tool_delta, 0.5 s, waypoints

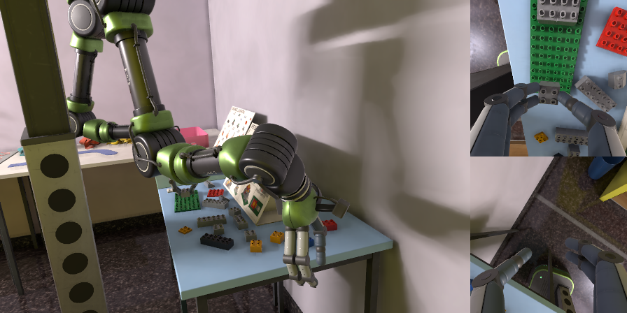R 119 349 509, 16 98 -13, -56 -1 -83, 52, tips 0 -35 145, 12 34 146, -12 34 146. L -211 419 1132, -5 100 -2, 99 5 16, 25, tips 0 22 144, 12 -21 146, -12 -21 147. Base. Camera 492, -2 26 97, 100 6 0

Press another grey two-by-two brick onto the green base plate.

R500500501500500500501t500500500i500501500m500501500 L563518512501501499485t500477490i500520493m500521492 B500500500
